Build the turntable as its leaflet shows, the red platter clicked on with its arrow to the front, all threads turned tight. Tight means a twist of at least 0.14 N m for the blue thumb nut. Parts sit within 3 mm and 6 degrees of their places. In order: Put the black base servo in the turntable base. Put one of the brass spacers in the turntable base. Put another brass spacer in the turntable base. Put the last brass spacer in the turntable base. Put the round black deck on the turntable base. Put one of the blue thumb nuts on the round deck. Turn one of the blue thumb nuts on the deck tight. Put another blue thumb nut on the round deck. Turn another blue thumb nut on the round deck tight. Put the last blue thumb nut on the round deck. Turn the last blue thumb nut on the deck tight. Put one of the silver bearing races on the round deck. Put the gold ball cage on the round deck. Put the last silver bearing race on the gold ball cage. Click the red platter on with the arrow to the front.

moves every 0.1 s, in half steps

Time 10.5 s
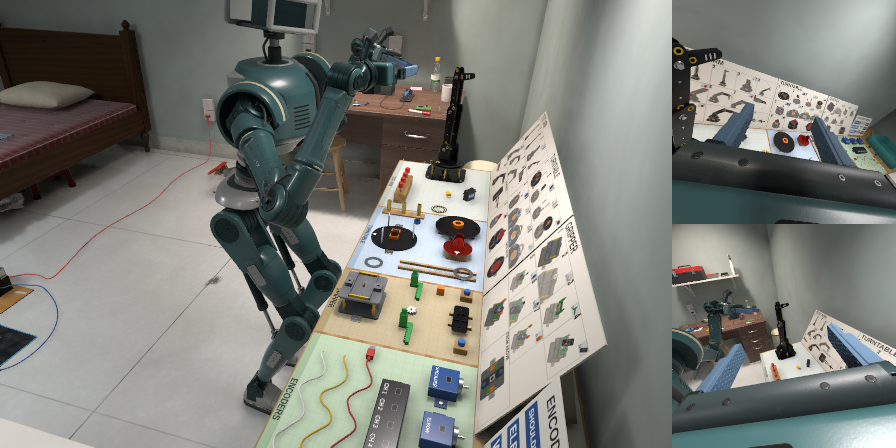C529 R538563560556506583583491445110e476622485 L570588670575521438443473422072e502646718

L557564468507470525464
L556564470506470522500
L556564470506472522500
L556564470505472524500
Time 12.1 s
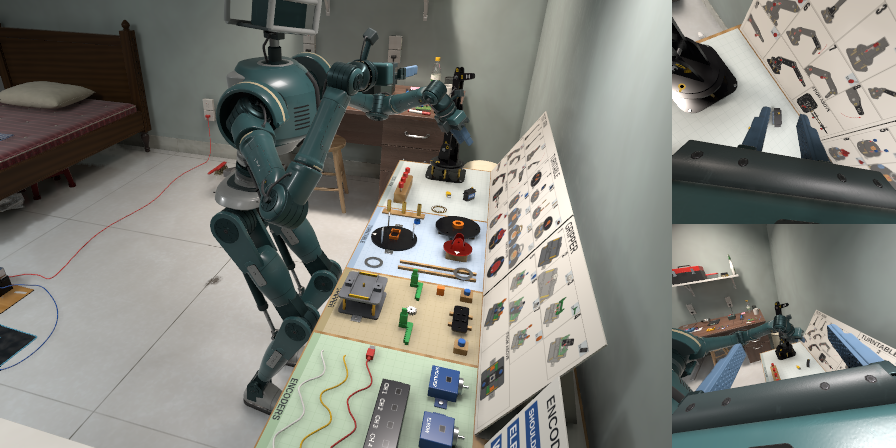C529 R539563560556506583583491445110e476622485 L616644644558581513542484411036e545626696

L521550487502476520500e532472461
L522560485503478518500e526480459
L517574487503480518500e521488456
L509580492503480518500e515496458
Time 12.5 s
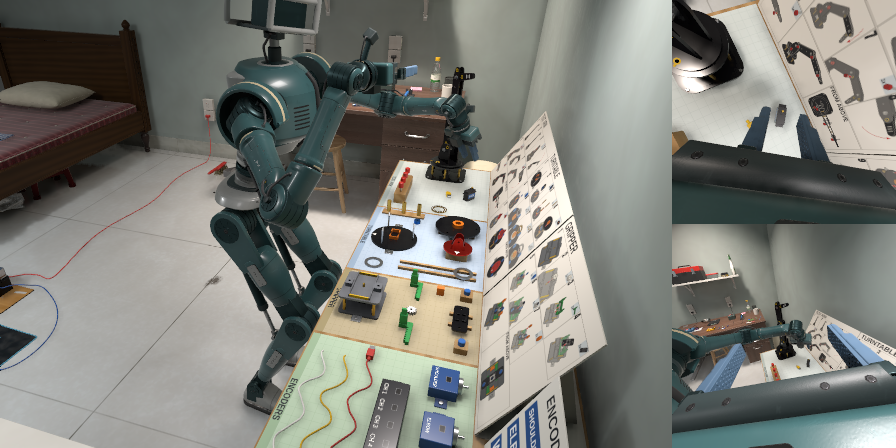C529 R539563560556506583583491445110e476622485 L620657641542587525559494420036e551622687

L504562498502484513500
L500538500502488508500
L498518499500494504500
hold
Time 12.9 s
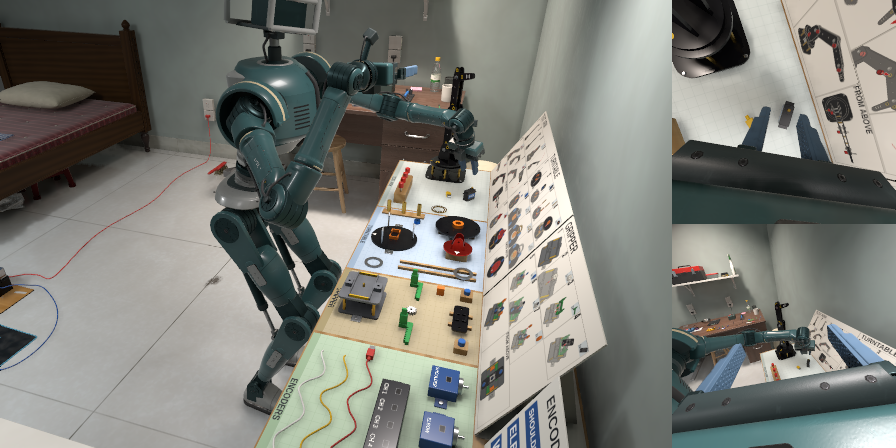C529 R539563560556506583583491445110e476622485 L621667641533590529567500426036e552623681

hold
L505520499500502500500
L510542494500506500500
L516562493502508501500
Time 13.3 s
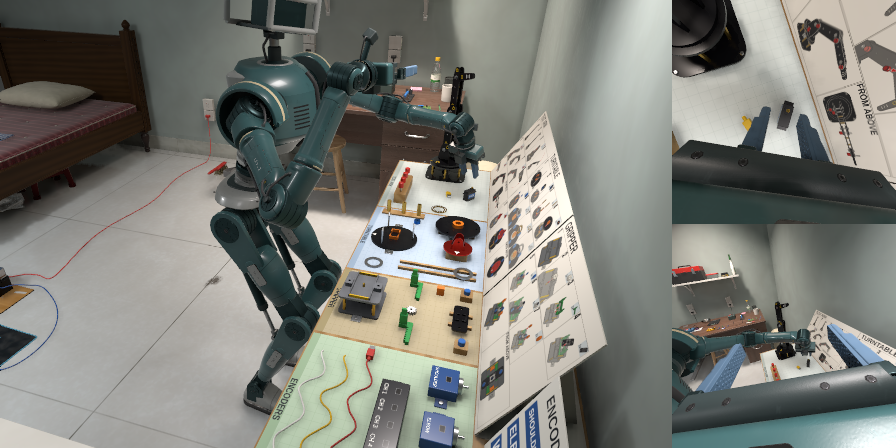C529 R538563560556506583583491445110e476622485 L622671640533590528565500424036e552624680

L518572492500510500500
L516572493500508500500
L510566494500506500500
L505554496
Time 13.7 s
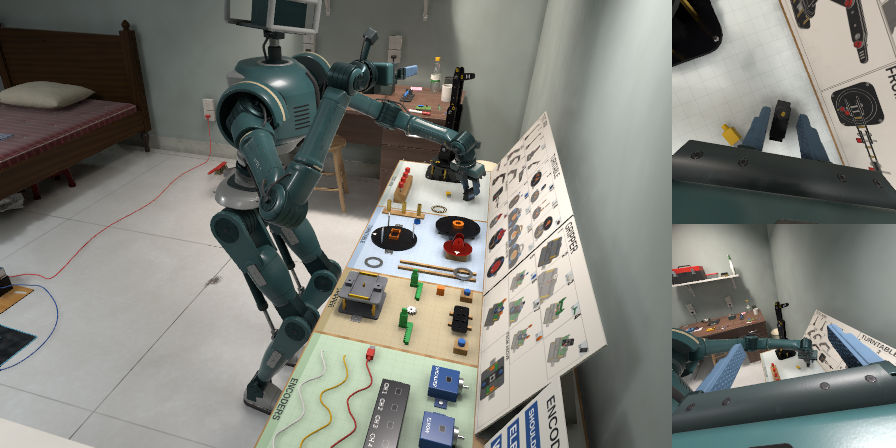C529 R539563560556506583583491445110e476622485 L625686639534590527561501421036e551629675

L501548498
L500536500
L500526500
L499528502
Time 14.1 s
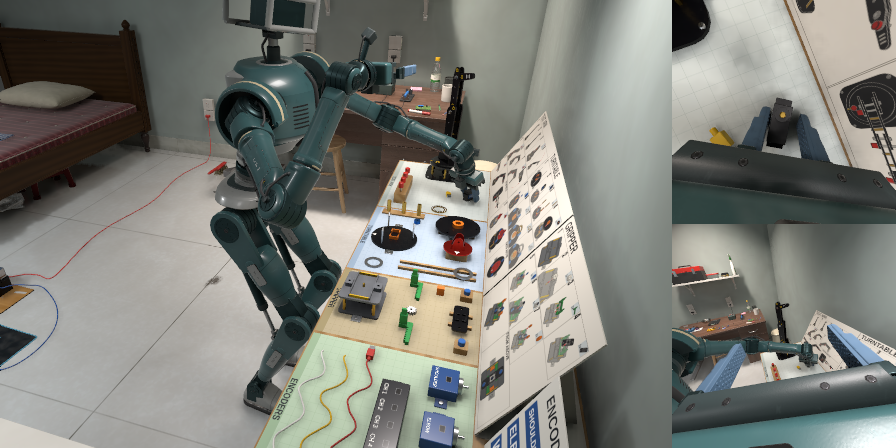C529 R538563560556506583583491445110e476622485 L625691638535590527561500420037e550631673

L499528502499500502473
hold
hold
hold
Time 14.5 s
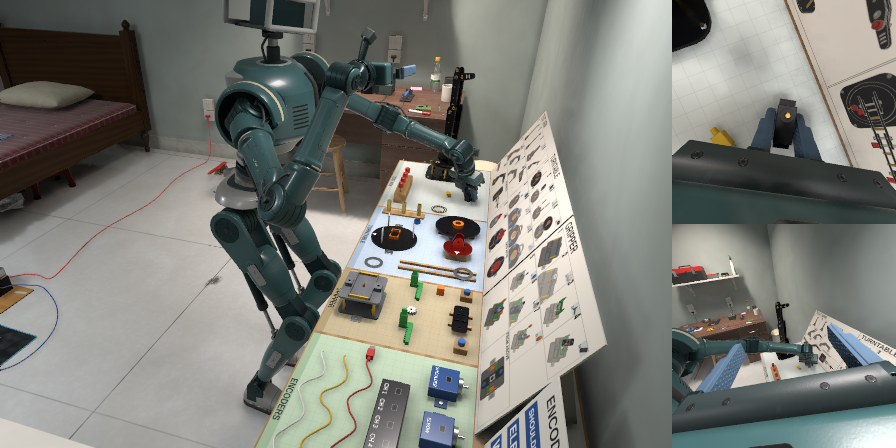C529 R538563560556506583583490445110e476622485 L625691638535589527561500420020e550631673

hold
hold
hold
hold
L501514503499504502500
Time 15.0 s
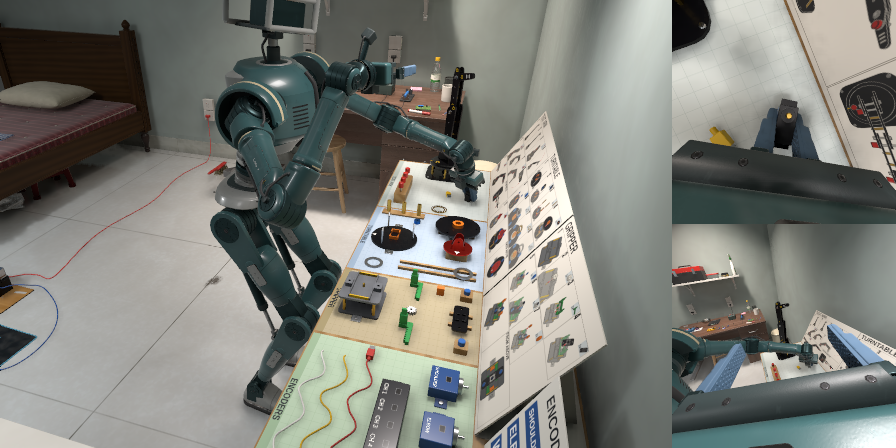C529 R538563560556506583583491445110e476622485 L625691638535589527560500420019e550631673

L502498501499510502500
L503472499497522501500
L502444497498532499500
L502428497500536500500
